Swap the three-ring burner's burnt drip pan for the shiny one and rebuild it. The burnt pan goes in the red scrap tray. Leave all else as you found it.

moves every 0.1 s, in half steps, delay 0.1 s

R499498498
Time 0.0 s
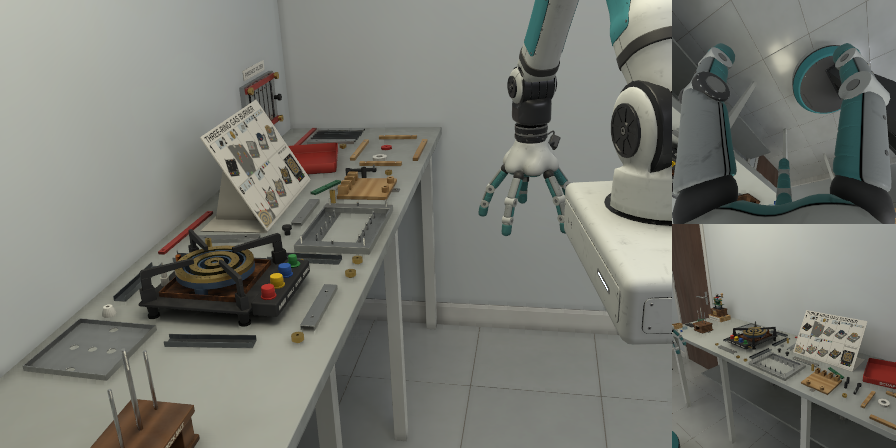C522 R582639582500600500492500400158t500410647i585472647m553573647r447573647l415472647e590495521

Ri502499499l498499499
Ri510497495l490497495
Ri519494489l481494489
Ri518494489l482494489
Ri516495489l484495489
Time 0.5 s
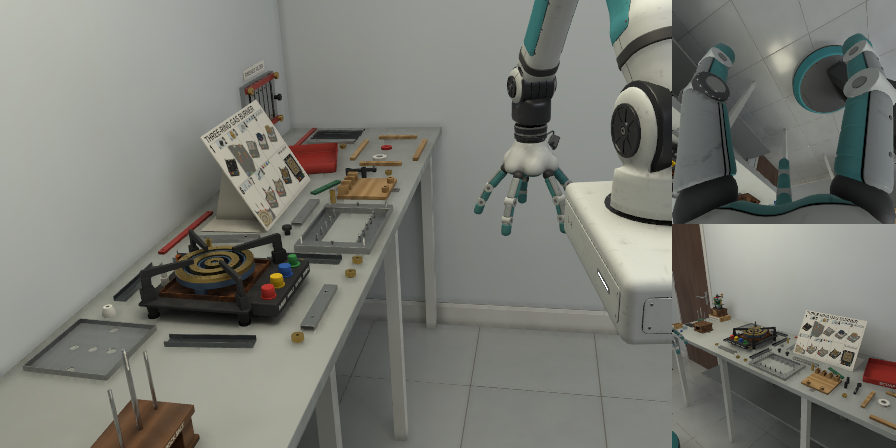C522 R582639582500600500492500400158t500410647i597468641m553573647r447573647l403468641e590495521

Ri513496490l487496490
hold
hold
hold
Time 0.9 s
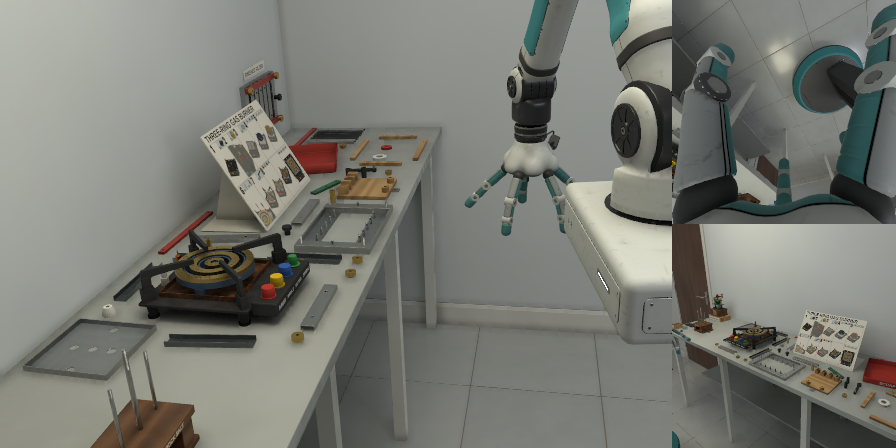C522 R582639582500600500492500400158t500410647i613463629m553573647r447573647l387463629e590495521

B500498500
B502494500
B504488500
B505481500
B507474500
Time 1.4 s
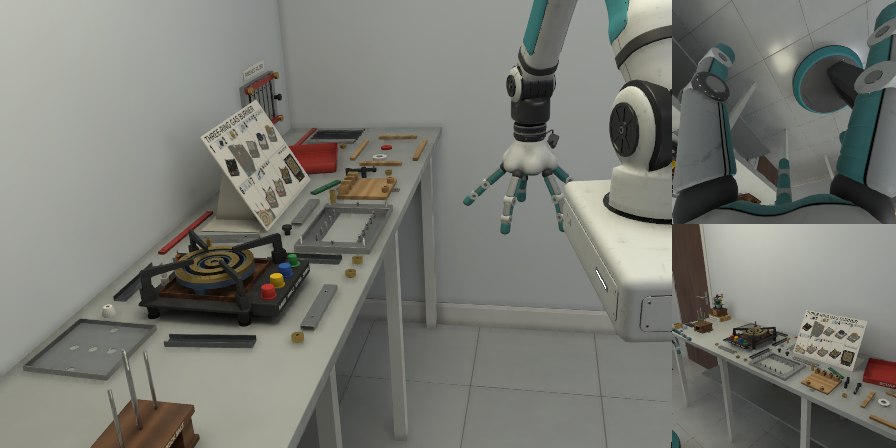C522 R581639585500600500492500400158t500410647i613463629m553573647r447573647l387463629e589495526

B508468500
B510463500
B511458500
B513453500
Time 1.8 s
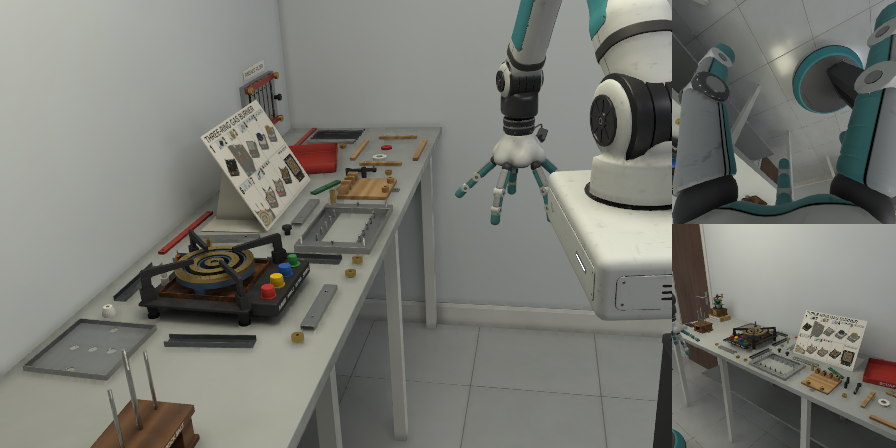C522 R579639598500600500492500400158t500410647i613463629m553573647r447573647l387463629e587495537

B514448500
B515444500
B516440500
B517437500
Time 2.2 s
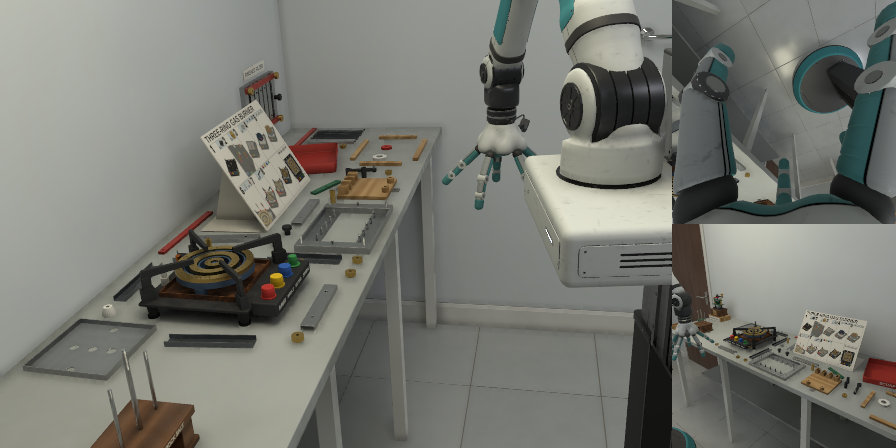C522 R574639624500600500492500400158t500410647i613463629m553573647r447573647l387463629e582495567

B518434501
B518432501
B518430500
B519430500
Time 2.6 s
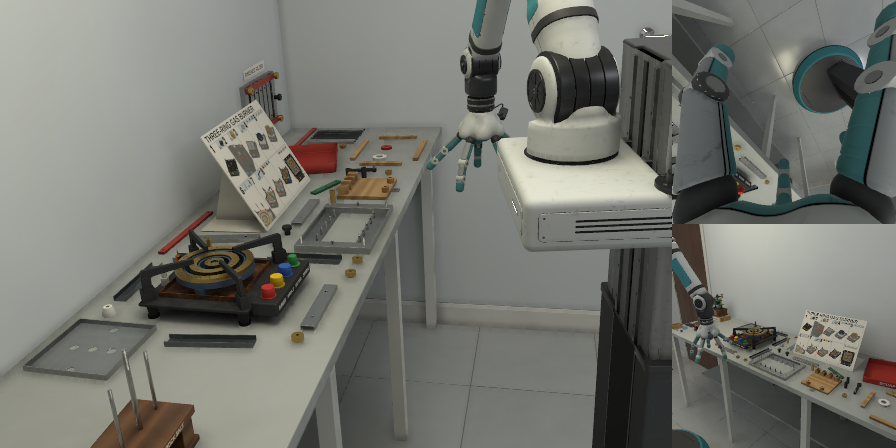C522 R568639653500600500492500400158t500410647i613463629m553573647r447573647l387463629e576495596

B519429500
B519429500
B519430500
B518432500
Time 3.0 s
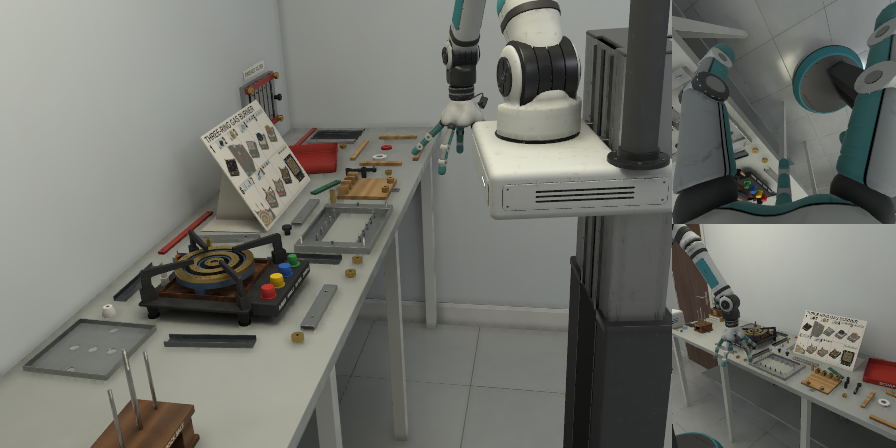C522 R563639681500600500492500400158t500410647i613463629m553573647r447573647l387463629e572495620

R501498497 B518433500
B517435500
B517439500
B515442500
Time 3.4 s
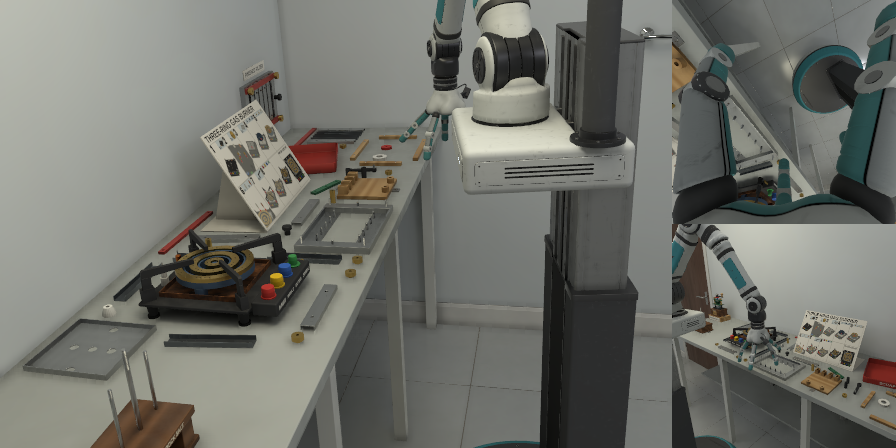C522 R558639711500600500492500400158t500410647i613463629m553573647r447573647l387463629e567495650

B514446500
B513450501
B512456501
B511461500
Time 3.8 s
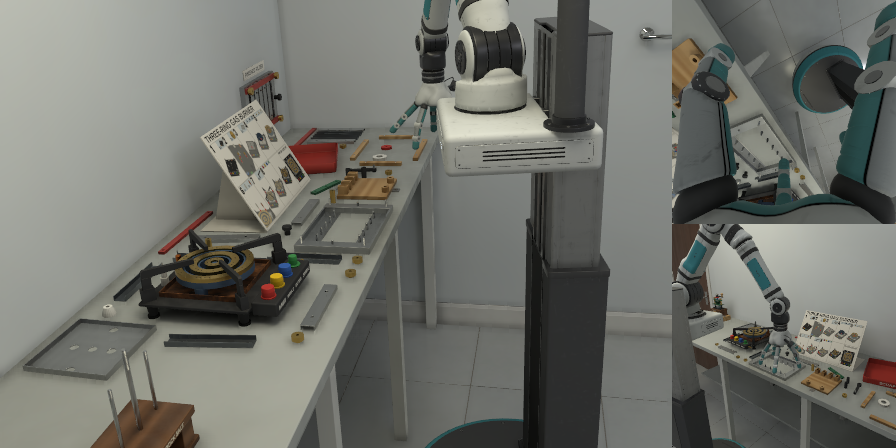C522 R553639737500600500492500400158t500410647i613463629m553573647r447573647l387463629e561495678

B509466500
B508471500
B506478500
B504484500
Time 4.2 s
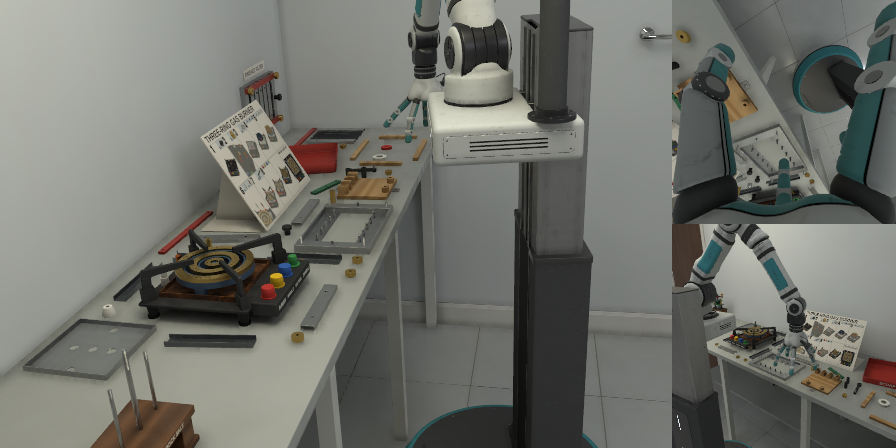C522 R550639752500600500492500400158t500410647i613463629m553573647r447573647l387463629e559495691

B502490500
hold
hold
hold
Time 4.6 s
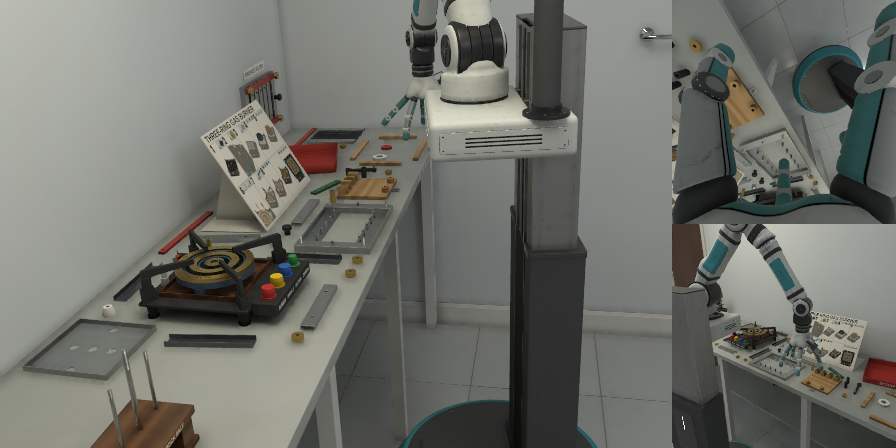C522 R550639755500600500492500400158t500410647i613463629m553573647r447573647l387463629e558495694

hold
hold
R498484497t500502500m499498500r501498500
R495468491t500506500m497496500r503496500
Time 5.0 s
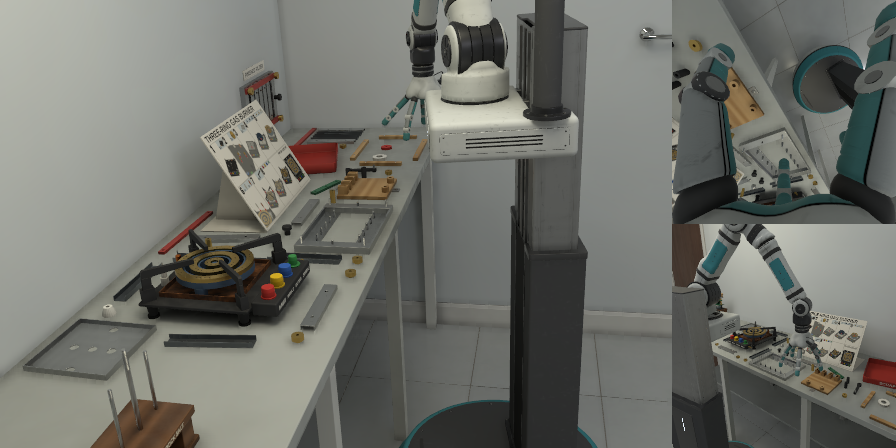C522 R550639755500600500492500400158t500410647i613463629m553573647r447573647l387463629e559495693

R485464476500504500500t500509500m495493500r505493500
R474470457500508500500t500510500m494492500r506492500
R457484430500512500500t500510500m494491500r506491500
R441498409500514500500t500508500m494491500r506491500
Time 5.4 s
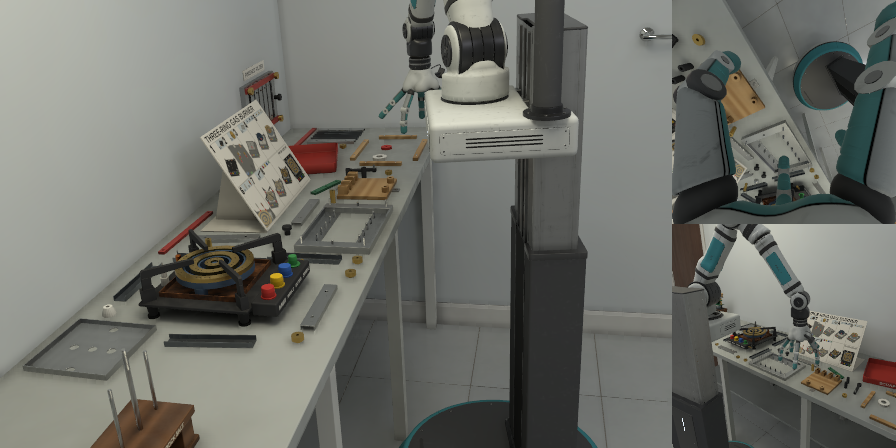C522 R545632749500600500488500401143t500420647i613463629m547564647r453564647l387463629e557490684

R431504397500516500500t500506500m494491500r506491500
R428504392500516500500t500505500m493491500r507491500
R428506392498518501500t500505500m493491500r507491500
R428506392498518501500t500506500m493491500r507491500
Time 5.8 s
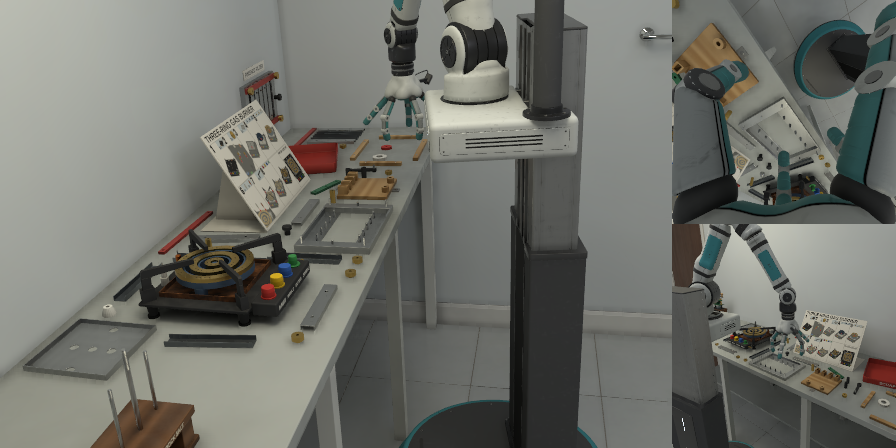C522 R533633729501600501478501403124t500428647i613463629m541555647r459555647l387463629e553486676

R428506394498518501500t500508500m493491500r507491500
R428506392498518501500t500508500m493491500r507491500
R428506392499518503500t500509500m493491500r507491500
R428506392499516503500t500508500m493490500r507490500
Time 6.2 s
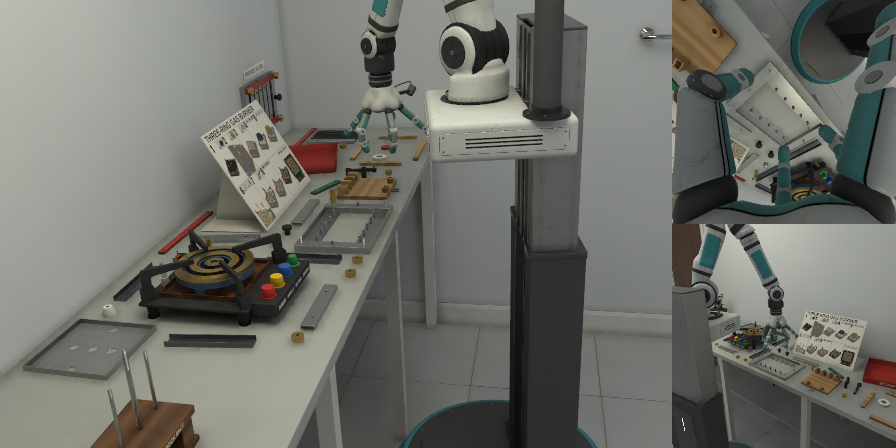C522 R517634706501600500464501407101t500436647i613463629m533545647r467545647l387463629e548484666

R426506393498516501500t500508500m493490500r507490500
R426506393497518502500t500509500m493490500r507490500
R428506394497518502500t500510500m493490500r507490500
R428506394498518501500t500511500m493490500r507490500
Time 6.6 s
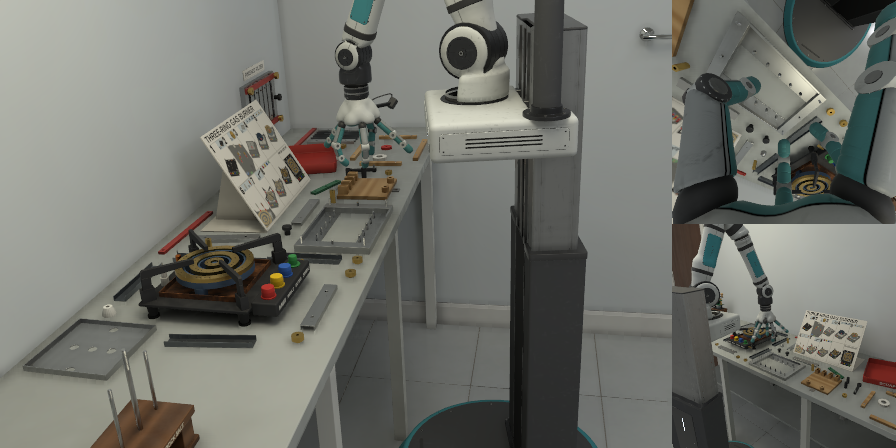C522 R499636680500600501451501413073t500448647i613463629m524533647r476533647l387463629e540484656

R426506393498518501500t500511500m493490500r507490500
R428506392497518502500t500511499m493490499r507490499
R426506393497518502500t500511499m493490499r507490499
R426504393498518501500t500512500m496495500r504495500
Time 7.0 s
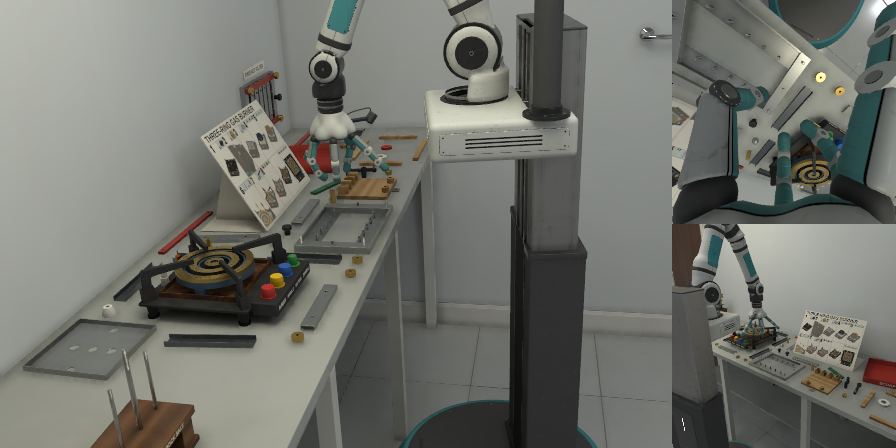C522 R486637660500600501441501419049t500460647i613463629m517523647r483523647l387463629e534486650

R426504393498518501500t500512500m497496500r503496500
R426506393497518502500t500511500m497496500r503496500
R428506394497516502500t500511500
R428504394498516501500t500503498i499500500m497496498r503496498l501500500
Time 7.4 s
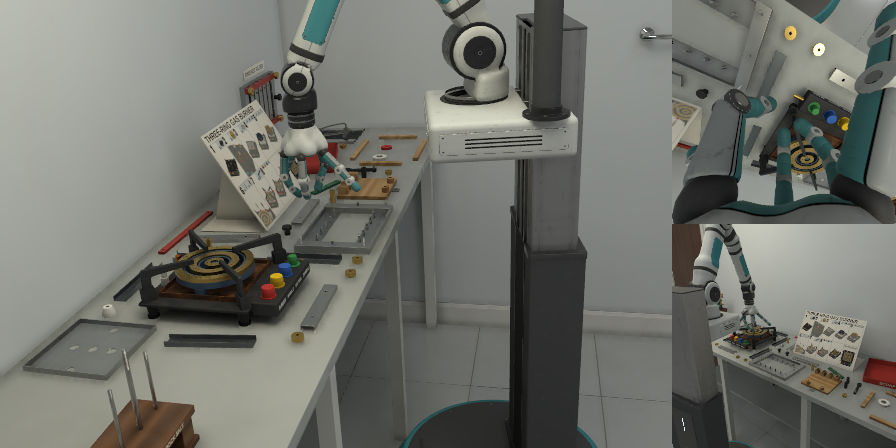C522 R470639637500600501431501428029t500474647i613463629m512517647r488517647l387463629e524490641

R426504393498518501500t500514493i496501503m491488493r509488493l504501503
R428506394498518501500t500502500i501500500m500499500r500499500l499500500
R429506396498518501500m502502501r499502501
R429504396498518501500t500497504
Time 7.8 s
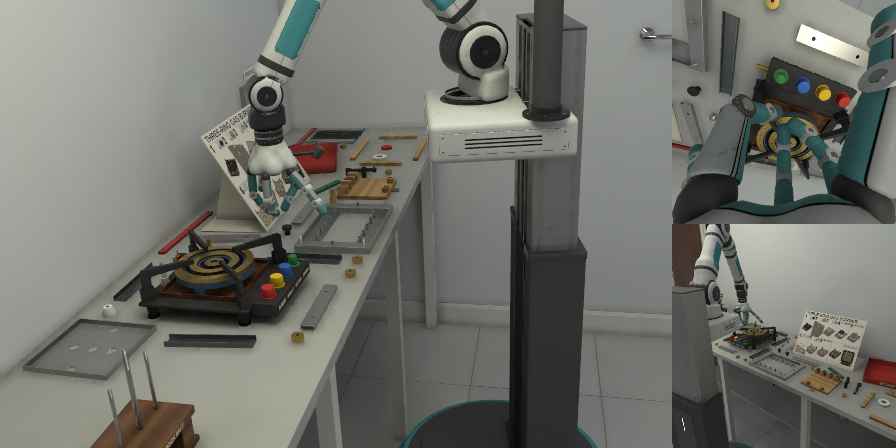C522 R454640613500600501422501438009t500485643i611464631m507509644r493509644l389464631e514497630

R433506400498516501500t500507496i498501502m496495496r504495496l502501502
R440512410498514501500t500500501i500500501m500501501r499501501l500500501
R455528431498512501500t500499501
R470544455498508501500
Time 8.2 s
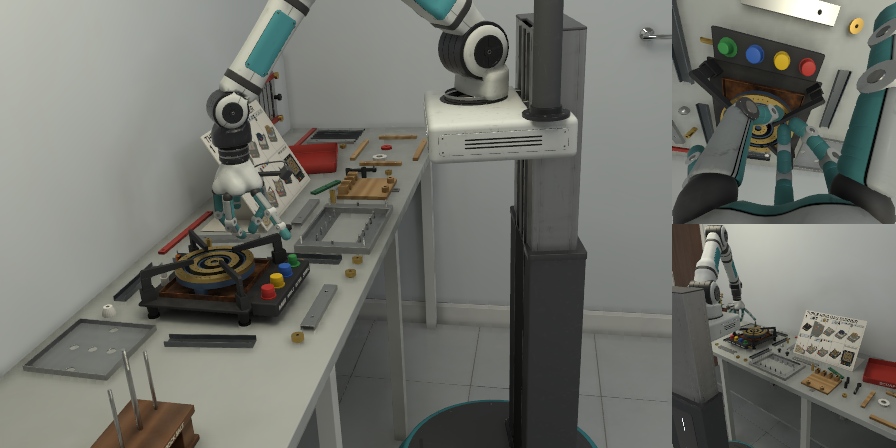C522 R439642592500600501415501448010t500486644i612464630m508510644r493510644l388464630e506508619

R485546479t500499501
R496536493i501499499l499499499
R502518499
R504504502498500501500
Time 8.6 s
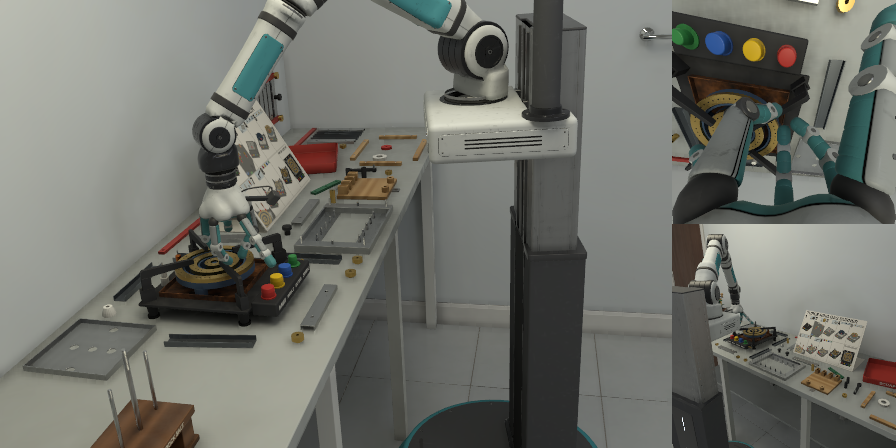C522 R434652585500600501413501451018t500482647i612464631m510513647r490513647l389464631e500516614

Ri501500499l499500499
hold
hold
hold
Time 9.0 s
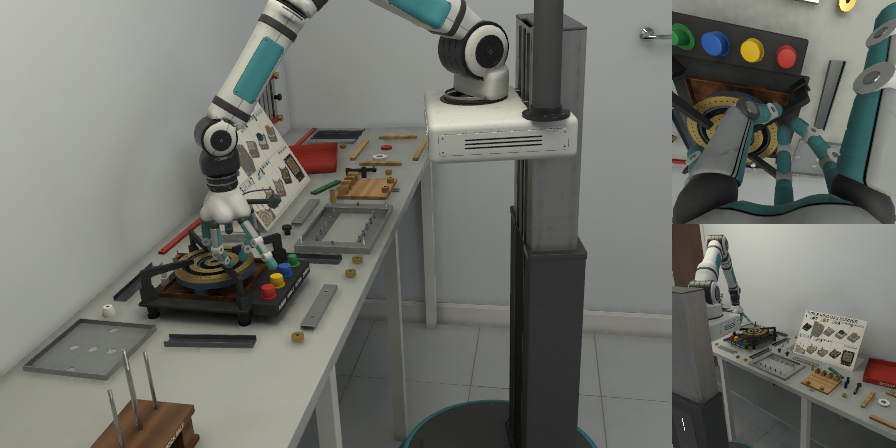C522 R434652585500600500413500451018t500483647i613463629m510513647r490513647l387463629e500517614

hold
R504494502
hold
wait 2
R498508501
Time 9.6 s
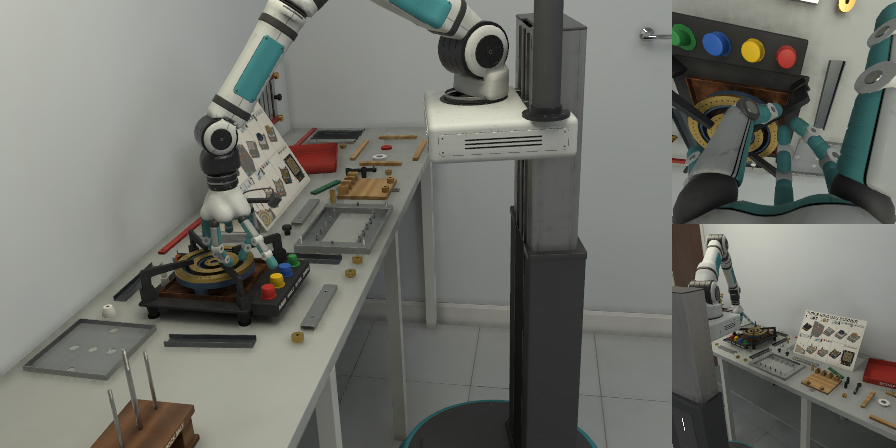C522 R435652585500600500413500451018t500483647i613463629m510513647r490513647l387463629e500516614

R497516499
R496524500500502500500
R496528500
R497526499
